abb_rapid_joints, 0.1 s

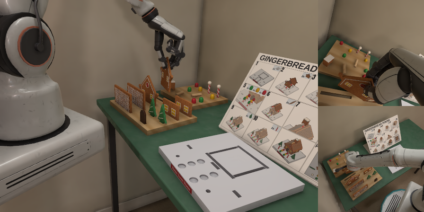R joints -13 16 110 -60 45 74, 659 51 971, 1 0 -100, 79 -61 1, 3, tips 22 54 177, 34 78 178, 9 78 178, -14 60 80, -31 59 72. Torso joints 523. Base. Camera -154 -515 1181, 74 55 -37, 61 -80 3
MoveAbsJ [-13.5,16.2,110.0,-60.4,45.0,74.5], vmax, fine, tool0;
g_MoveTo 2.6;
Set_thumb [21.6,54.1,176.5];
Set_index [34.1,77.8,178.0];
Set_middle [8.6,78.2,177.8];
Set_ring [-14.1,60.1,79.9];
Set_little [-31.2,59.4,72.3];
Set_torso [523.5];
Set_base [0.0,0.0,0.0];

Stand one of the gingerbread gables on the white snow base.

MoveAbsJ [-12.8,15.6,107.9,-61.9,56.4,77.7], vmax, fine, tool0;
g_MoveTo 0.0;
Set_thumb [23.6,72.1,170.1];
Set_index [31.9,68.2,174.3];
Set_middle [8.0,69.4,173.8];
Set_ring [-14.5,59.7,80.1];
Set_little [-30.5,59.1,72.4];
